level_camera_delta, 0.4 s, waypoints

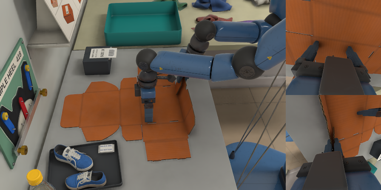R 128 767 981, -33 94 -2, -94 -33 -6, 11. L -8 811 858, -1 100 0, -6 0 100, 94. Base. Camera 826, -2 65 76, 100 3 0

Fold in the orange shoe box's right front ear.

R497501500500501500490 L498501501500500500501 B500500500
